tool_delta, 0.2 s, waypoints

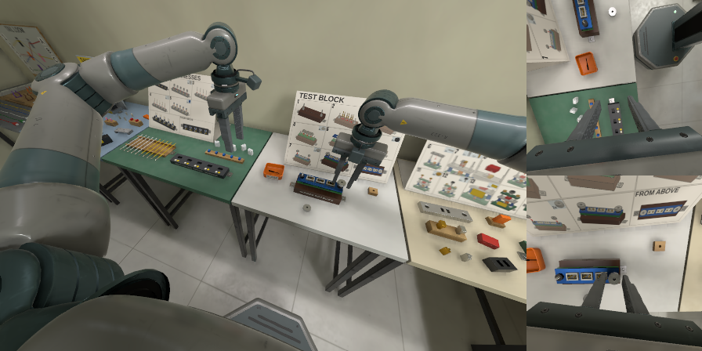R 271 452 399, 0 100 0, 86 0 -50, 37. L -93 340 475, 0 100 0, -36 0 -93, 63. Camera 1319, 0 73 69, 100 0 0

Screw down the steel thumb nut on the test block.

R500500500500500442479 L500500500500499500500
